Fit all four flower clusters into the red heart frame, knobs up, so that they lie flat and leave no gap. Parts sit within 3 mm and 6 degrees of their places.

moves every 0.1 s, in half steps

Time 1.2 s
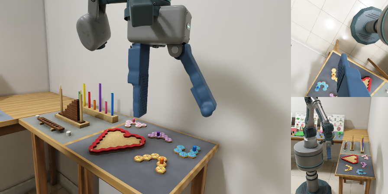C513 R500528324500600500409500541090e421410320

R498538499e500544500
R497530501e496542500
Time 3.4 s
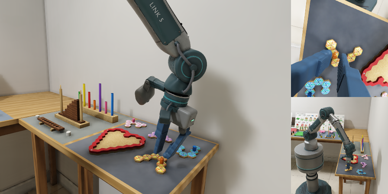C513 R513569373483597514425478562018e458442341

hold
hold
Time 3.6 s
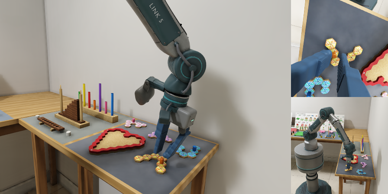C513 R513570374483598514425478562018e458442342

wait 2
R498496499
R496494498
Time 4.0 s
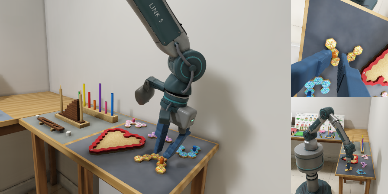C513 R513570374483597514425478562018e458442342

hold
hold
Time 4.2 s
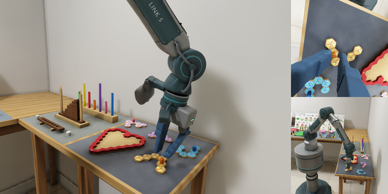C513 R513569374483597514425478562018e458442342

hold
hold
R496500503502502501500
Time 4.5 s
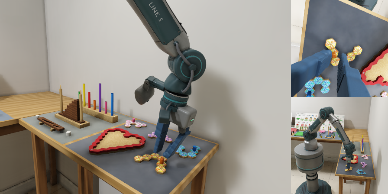C513 R513569374483597514425478562018e458442341

R495504504
R496508503
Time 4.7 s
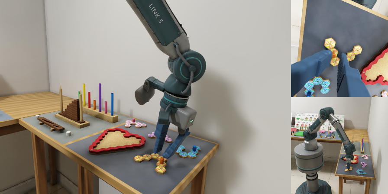C513 R513570374483597515425477562018e459442342

R497508501
R498508499
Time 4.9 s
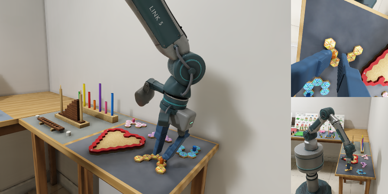C513 R513571374482597515425477562018e459443342

R498508499
R498508499
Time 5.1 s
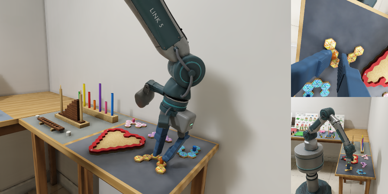C513 R513572374482597515425477562018e460443342

R498508499
R498508499
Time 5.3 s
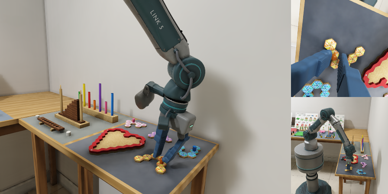C513 R513573374483597515425477562018e460444342

R496508500
R496508500
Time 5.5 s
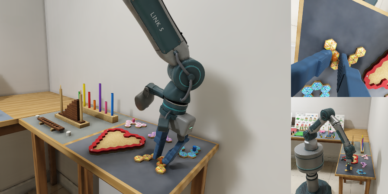C513 R513575374483597515425477562018e461445342

R496508498
R498506499
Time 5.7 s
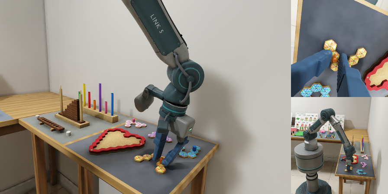C513 R513575374483597515425477562018e461445343

R498504499
R498504499
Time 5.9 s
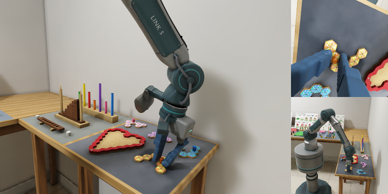C513 R513576374482597515425477562018e461445343

R498504499
R498502499
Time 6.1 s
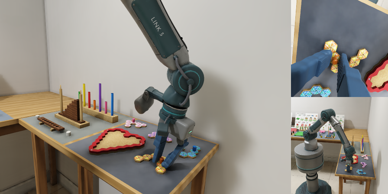C513 R513577374482597515425477562018e462446343

R498500499
R498502499
R498504499
R498498499
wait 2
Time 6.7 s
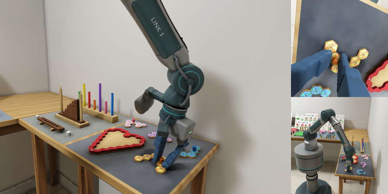C513 R513577374483597515425477562018e462446343

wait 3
R498498499500500500482
hold
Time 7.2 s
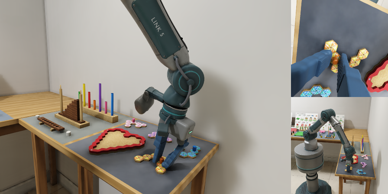C513 R513577374483597515425477562018e462446343

hold
hold
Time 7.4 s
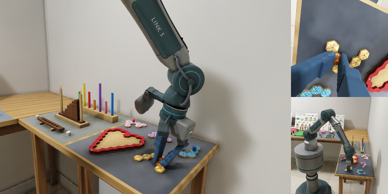C513 R513577374482597515425477562011e462446343

R498498499
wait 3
R498484499
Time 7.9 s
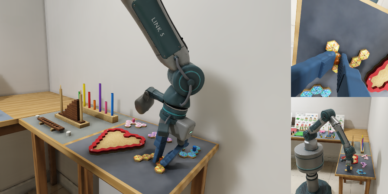C513 R513577374482597515425477562011e462446343

R497470501
R490456506500506500500
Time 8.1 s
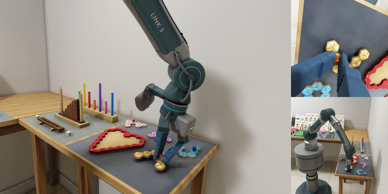C513 R513574374483597515426477563011e461445342

R476454515500514500500
R459458531499530502500
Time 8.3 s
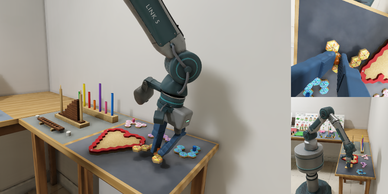C513 R510569376484597516430477567011e458442342

R444468547499546502500
R428482560499558502500
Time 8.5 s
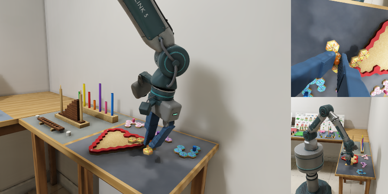C513 R504567382486597518444477579011e453438343

R417490567500566500500
R414496570500568500500
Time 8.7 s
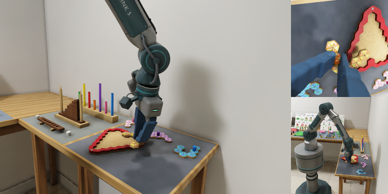C513 R496566389491597521464477591011e447434346

R415496568500568500500
R422496563501562503500
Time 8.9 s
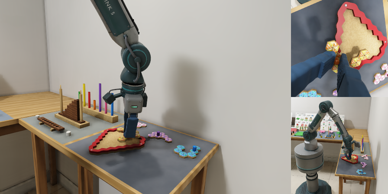C513 R487566396495597522487478597011e441431348

R433498555502554501500
R451506538502540501500
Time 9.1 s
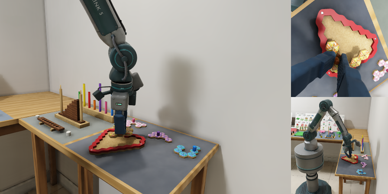C513 R481567401499597523505477597011e436429351

R469514525502526501500
R486520510
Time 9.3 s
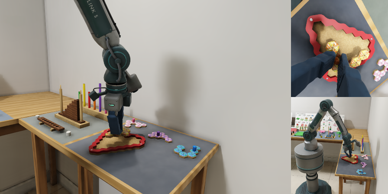C513 R478569403500597523512477597011e434429353

R494524503
R496516498500500500500
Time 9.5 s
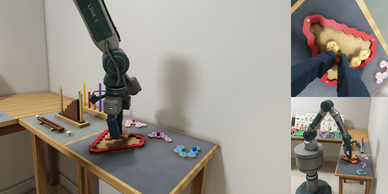C513 R478571404500597523512477596011e436431354

hold
hold
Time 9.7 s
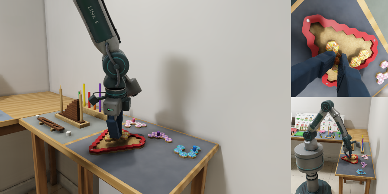C513 R478572404500597523513477596011e436431355

hold
R497500501499500497500
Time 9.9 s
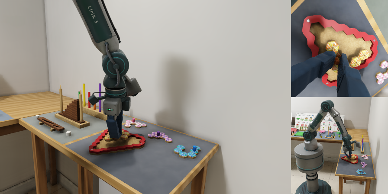C513 R478572404500597523513477596011e436431354

R498504504
R497508501
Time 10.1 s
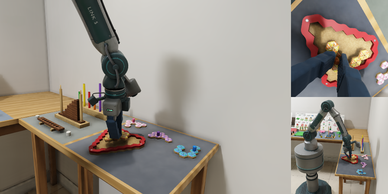C513 R478572404501597523512477597011e436431355

R498510499498500499500
R498510499
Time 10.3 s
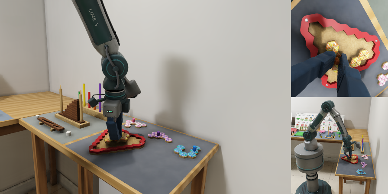C513 R478573404501597522512478597011e437432356

R498508499
R498506499
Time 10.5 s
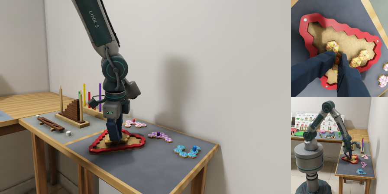C513 R478575404501598522512478597011e437432356

R498504499503500499500
R498504499
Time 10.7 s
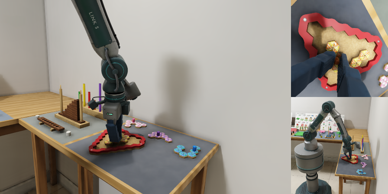C513 R478575404501597522512478597011e438433357

R498502499
hold
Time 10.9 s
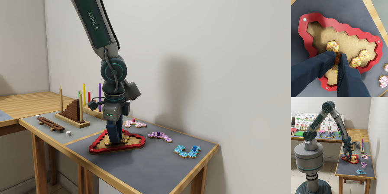C513 R478576404502597523512477597011e438433357

hold
R498500499502500501510
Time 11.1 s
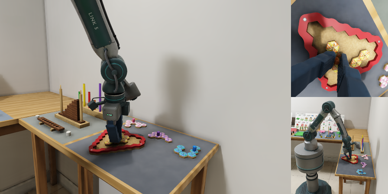C513 R478576404502597523512477597011e438433357

R498500499502500501507
hold
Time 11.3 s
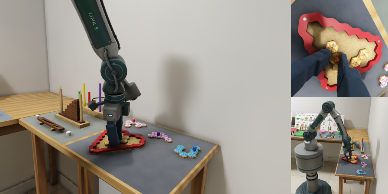C513 R478576404502597524512476596021e438433357

hold
R498492499
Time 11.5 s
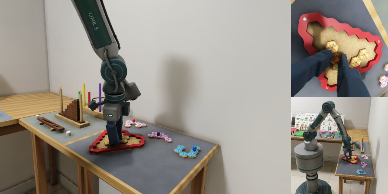C513 R478576404502597524512476596018e438433357

R498480499
R499464506500496500500
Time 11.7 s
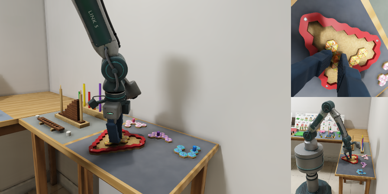C513 R478574404501597524512476596018e437432356

R500456518498490499500
R505460543499476497500
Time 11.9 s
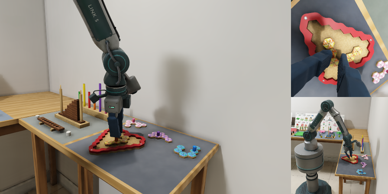C513 R479569406501597523508477597018e435431355

R511474574500460496500
R518488600500444496500
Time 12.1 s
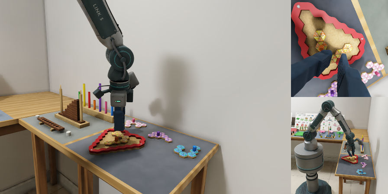C513 R480567412499597523496477597018e435432357

R521496619500434496500
R522498627503430495500
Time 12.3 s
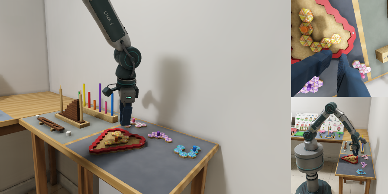C513 R483567428495598521468478592018e437436364

R522498631505428496500
R521504624505430496500
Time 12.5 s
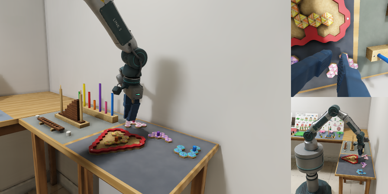C513 R485567441491597521445478580018e440443371

R519512611506438497500
R514516586506452497500
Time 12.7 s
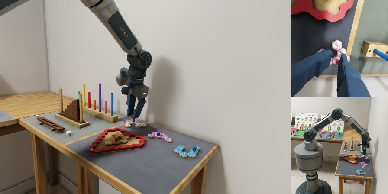C513 R487569452488597520429478567018e443451378

R509514557505468498500
R504508531504482497500
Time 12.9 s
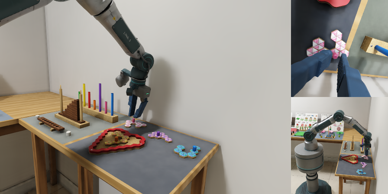C513 R488570457486597519423477559018e445456382

R501502512503492499500
hold
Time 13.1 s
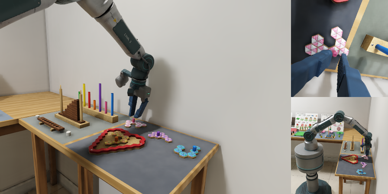C513 R488571458486597519421477557018e445458383

hold
hold
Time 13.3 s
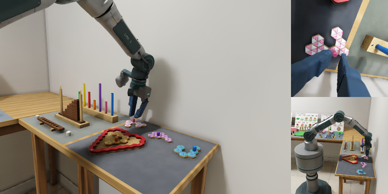C513 R488571458486597520421477557018e445458383

R496502498
R496506500
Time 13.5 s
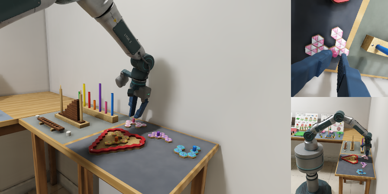C513 R488571458486597520421477557018e445458383

R496514500
R497516501
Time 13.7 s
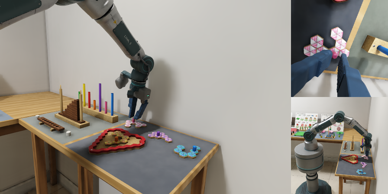C513 R488573458486597520421477557018e445458384

R496518498
R496514498
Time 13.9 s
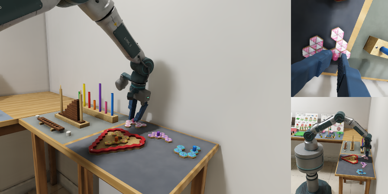C513 R488575458486597520421477557018e446459384

R496510498
R498506499
